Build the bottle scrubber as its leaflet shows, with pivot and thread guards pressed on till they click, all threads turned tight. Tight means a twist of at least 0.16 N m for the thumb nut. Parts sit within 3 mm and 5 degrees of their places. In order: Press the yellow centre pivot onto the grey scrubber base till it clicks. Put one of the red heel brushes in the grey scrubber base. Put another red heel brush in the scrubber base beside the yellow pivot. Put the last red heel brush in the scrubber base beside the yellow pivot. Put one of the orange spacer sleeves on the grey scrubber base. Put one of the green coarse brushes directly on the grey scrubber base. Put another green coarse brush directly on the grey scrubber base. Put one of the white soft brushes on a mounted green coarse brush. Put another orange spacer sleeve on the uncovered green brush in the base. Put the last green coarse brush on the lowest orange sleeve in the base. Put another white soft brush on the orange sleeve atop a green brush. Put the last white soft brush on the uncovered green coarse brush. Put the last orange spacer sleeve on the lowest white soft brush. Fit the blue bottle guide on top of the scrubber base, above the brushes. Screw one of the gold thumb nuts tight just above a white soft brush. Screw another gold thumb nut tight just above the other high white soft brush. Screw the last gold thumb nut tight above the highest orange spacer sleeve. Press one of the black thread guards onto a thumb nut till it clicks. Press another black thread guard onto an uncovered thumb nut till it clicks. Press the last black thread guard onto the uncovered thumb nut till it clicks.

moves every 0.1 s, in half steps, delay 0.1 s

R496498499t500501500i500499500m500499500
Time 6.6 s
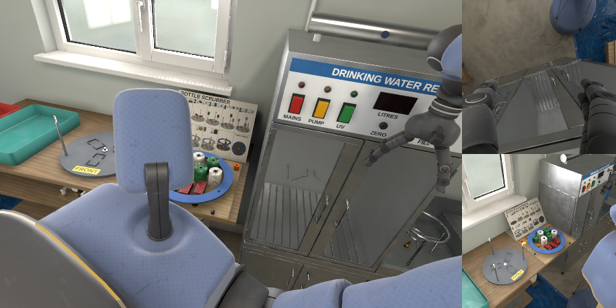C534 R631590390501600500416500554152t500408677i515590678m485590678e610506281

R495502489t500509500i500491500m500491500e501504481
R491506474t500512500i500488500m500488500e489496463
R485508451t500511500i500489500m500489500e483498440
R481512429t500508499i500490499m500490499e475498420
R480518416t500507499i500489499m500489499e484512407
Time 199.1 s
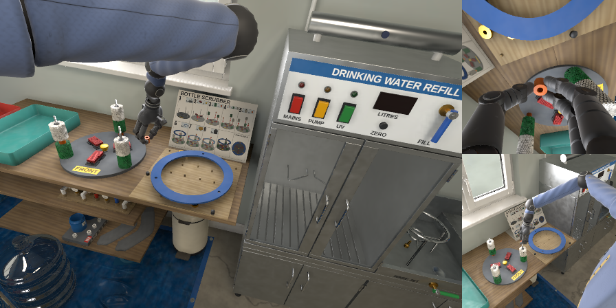C534 R418650503479596517435499424015t500480676i515518678m485517678e498520414

R438470535501538498500
R443466527501536498500
R449466514501536498500
R456466501503538499500e474490521
R462464491500536500500
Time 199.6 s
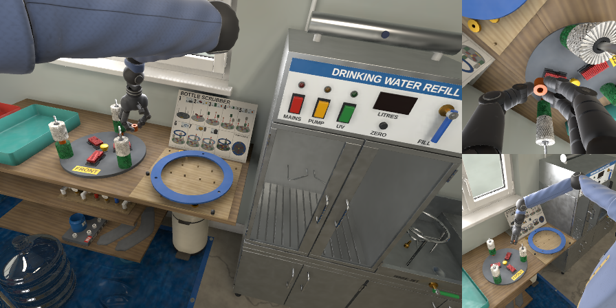C534 R403641509487596524412500452015t500480676i515518678m485517678e489519422

R471460478500536500500
R478460465500538500500
R486458452500538500500
R493456442499536497500
R497456433499536497500e511476495
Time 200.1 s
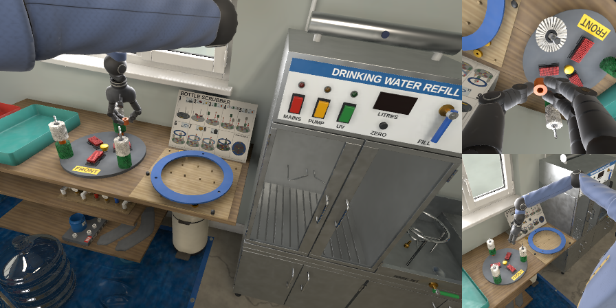C534 R399629499496596527401500486015t500480676i515518678m485517678e489516422

R499456430498536499500e511472495
R502460429498536499500e506466499
R503468435498532499500e495448504
R501480452498524499500e491450506
R499494470497514498500e492466504
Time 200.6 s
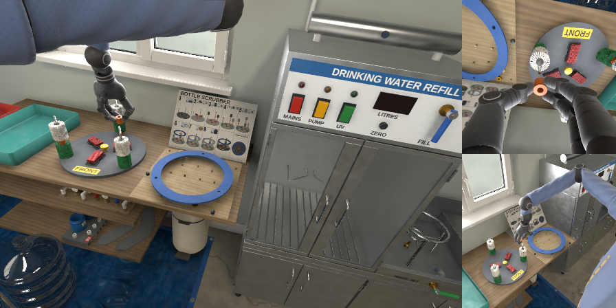C534 R400619482504596528401499516014t500480676i515518678m485517678e491505421

R498502484
R500504493498502499500
hold
hold
R497500498
hold
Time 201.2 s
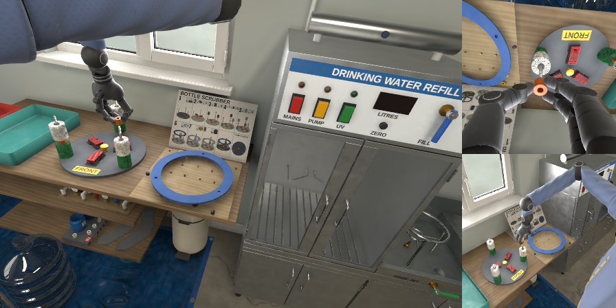C534 R400620480505596527402500519014t500480676i515518678m485517678e490503422

R498502499497500501500
R498508499496500502500
R496510499496500502500
R496510499496500502500
R496510499497500501500
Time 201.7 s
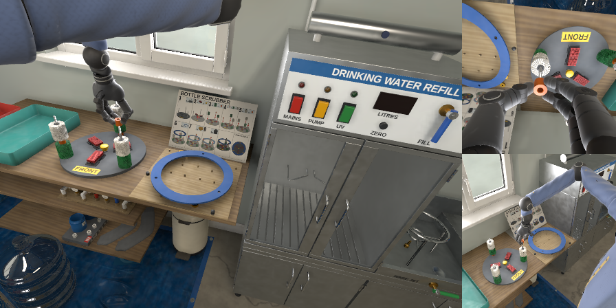C534 R399621481504597524402499519014t500480676i515518678m485517678e490504422

R498510499
R498508499
R499508497
R498510496
R497510498
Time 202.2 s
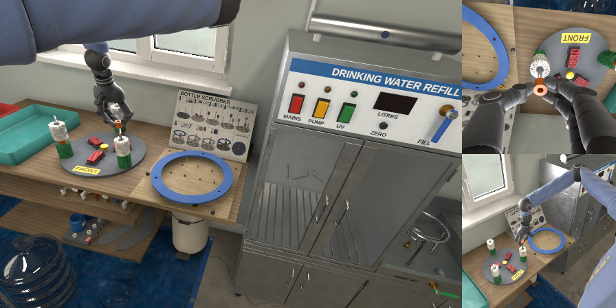C534 R400624481504597523402499519014t500480676i515518678m485517678e489506422

R497508498
R498508496
hold
R498502499
hold
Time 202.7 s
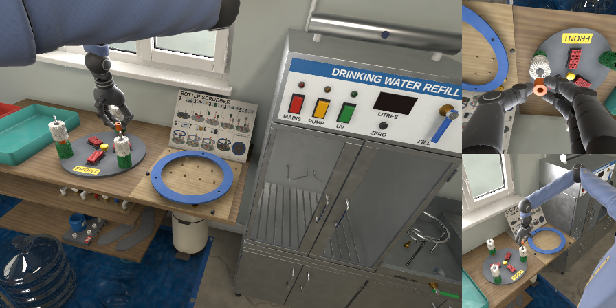C534 R399626481504597523402499519014t500480676i515518678m485517678e489507422

hold
R497514498
R498530496t500510496m500494498
R498544496
R498550499e497524505
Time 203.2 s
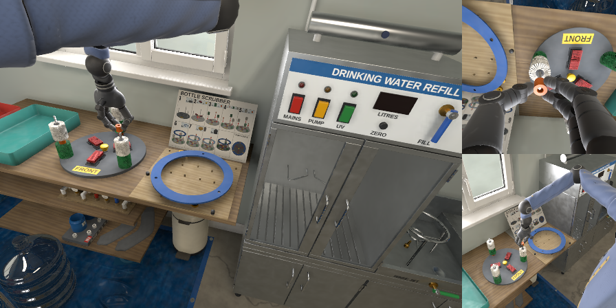C534 R399630481504597523402499519014t500481676i515518678m485517678e488511423

R498544499
R497526498t500507498i500494498m500496499
R497512498t500502499i500498499m500499499
Rt500499500i500501500m500501500
Rt500498500i500502500m500502500
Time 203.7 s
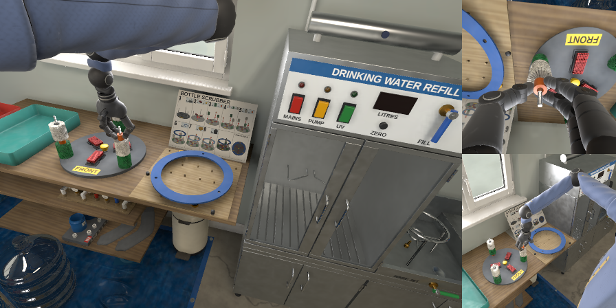C534 R400638481504597523402499519016t500480676i515518678m485518678e488514424

Rt500497500i500504500m500503500
Rt500496500i500505500m500505500
Rt500493500i500507500m500507500
Rt500495500i500505500m500506500
hold
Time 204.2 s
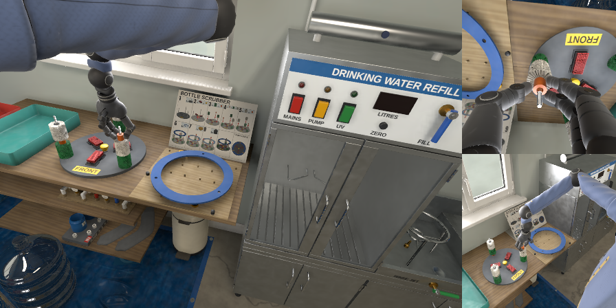C534 R399638481504597523402499519029t500473677i515525678m485524678e488514424

hold
hold
hold
R497478493
R497454491t500501500
R497428486498496499500t500504499i500497499m500498499
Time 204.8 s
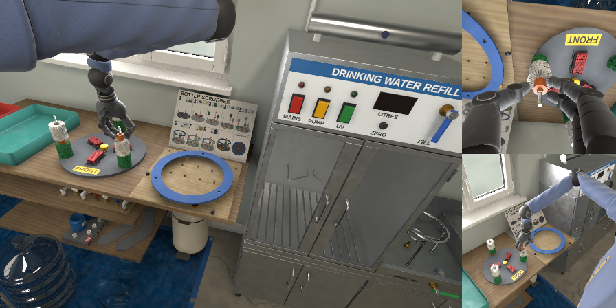C534 R399635480504597523402499519032t500472677i515526678m485526678e489511423

R498416484498490496500t500501500i500499500m500501500e506446494
R508434491497478493500t500503500i500498500m500498500e508450491
R521464502496470492500t500505498i500496499m500496499e508468491
R532486507495466489500t500501500i500499500m500499500
R537492510497464491500t500498501i500501501
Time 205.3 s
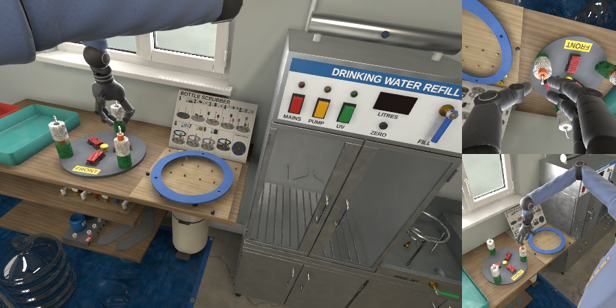C534 R403619479504598522400504501024t500477675i515523677m485524677e492501420

R540498508498466489500i500502501
R542496509500466490500m500501501
R540496508500466490500t500499500
R543498508500466490500
R543500508501466488500e521488480
